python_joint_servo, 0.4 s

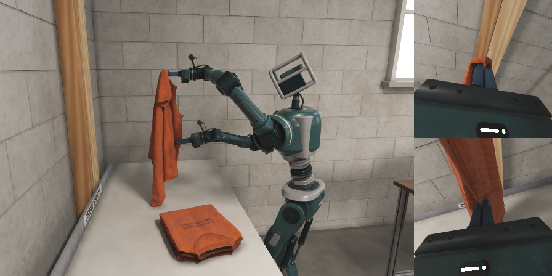R joints 59 -21 -64 67 -7 -44 51, 551 302 1137, 76 62 -17, 63 -77 -1, 3. L joints -29 147 50 88 50 -82 86, 584 348 1495, 74 68 -2, 68 -74 1, 3. Torso joints 458. Base. Camera -495 1445 1527, 58 -78 -23, -80 -60 0
right.servo_j([1.023, -0.365, -1.115, 1.172, -0.120, -0.767, 0.886])
right.gripper.move(0.003)
left.servo_j([-0.499, 2.571, 0.868, 1.539, 0.868, -1.423, 1.497])
left.gripper.move(0.003)
torso.move(0.458)
base.move(0.000, 0.000, 0.000)

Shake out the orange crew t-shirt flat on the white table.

right.servo_j([1.057, -0.310, -1.104, 1.313, 0.021, -0.884, 0.801])
right.gripper.move(0.000)
left.servo_j([-0.510, 2.562, 0.888, 1.517, 0.888, -1.409, 1.462])
left.gripper.move(0.000)
